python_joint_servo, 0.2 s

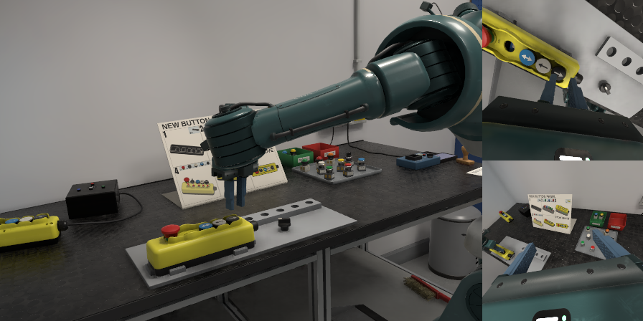R joints 24 73 13 136 -102 70 26, 428 -273 435, 82 35 -44, 39 -92 -1, 110. L joints 63 58 -70 101 -109 89 47, 464 315 121, 5 6 -100, 12 -99 -5, 24. Torso joints 438. Base. Camera -307 857 459, 78 -58 -24, -60 -79 -7
right.servo_j([0.413, 1.270, 0.230, 2.382, -1.777, 1.218, 0.460])
right.gripper.move(0.110)
left.servo_j([1.093, 1.015, -1.217, 1.760, -1.897, 1.558, 0.817])
left.gripper.move(0.024)
torso.move(0.438)
base.move(0.000, 0.000, 0.000)

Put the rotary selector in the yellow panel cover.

right.servo_j([0.412, 1.270, 0.230, 2.382, -1.778, 1.218, 0.460])
left.servo_j([1.077, 0.954, -1.230, 1.806, -1.974, 1.586, 1.076])
